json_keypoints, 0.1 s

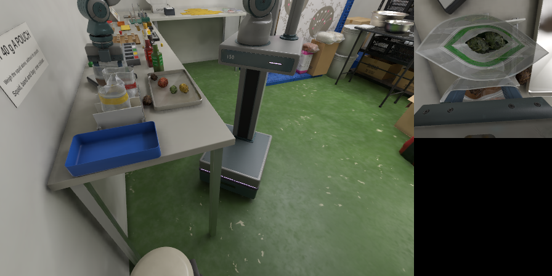R 543 -417 930, 5 -6 -100, -68 73 -7, 62. Base. Camera 1029 191 1236, -69 -30 -66, -40 92 0
{"arm": {"points": [537.6, -409.6, 1049.2, 571.2, -446.6, 932.6, 515.3, -386.4, 926.5]}, "base": [0.0, 0.0, 0.000]}

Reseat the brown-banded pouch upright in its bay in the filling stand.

{"arm": {"points": [537.6, -409.6, 1049.3, 572.3, -448.0, 932.8, 513.9, -385.3, 926.4]}}
